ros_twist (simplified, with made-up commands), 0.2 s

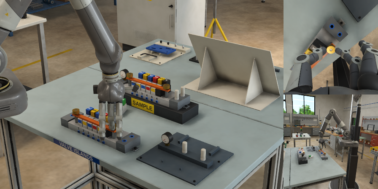R 464 -87 99, 0 0 -100, -47 -88 0, 26, tips 0 -25 175, 30 95 176, 0 24 179, -30 97 176. Base. Camera -142 -1549 938, 41 81 -42, 89 -46 -2

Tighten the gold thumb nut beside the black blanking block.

twist: {linear: {x: 0.005, y: 0.000, z: 0.021}, angular: {x: -0.01, y: 0.01, z: 2.14}}
gripper: {position: 0.032}
thumb: {thumb_x: 0.000, thumb_y: -0.008, thumb_z: 0.000}
index: {index_x: 0.000, index_y: 0.000, index_z: 0.000}
middle: {middle_x: 0.000, middle_y: 0.006, middle_z: -0.002}
ring: {ring_x: 0.000, ring_y: 0.000, ring_z: 0.000}
cmd_vel: {linear: {x: 0.000, y: 0.000}, angular: {z: 0.00}}
